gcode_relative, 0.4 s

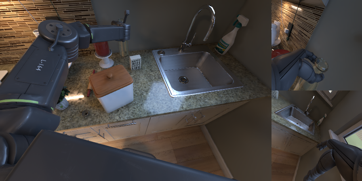R 216 -645 302, 0 0 -100, 100 0 0, 81, tips 13 -11 103, 20 89 104, 5 90 105, -9 34 56, -18 33 50. L 804 265 268, 93 -12 -34, -13 -99 0, 36, tips 12 -17 104, 19 -66 105, 5 -66 105, -8 -36 47, -18 -35 43. Base. Head 13 55. Camera 124 14 574, 55 13 -82, 22 -97 0

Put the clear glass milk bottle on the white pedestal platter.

T1 G91 G1 X0.4 Y-0.1 Z-0.1
T2 G91 G1 X-34.3 Y-3.4 Z22.5 A0.0 B0.1 C-1.0 S21.1
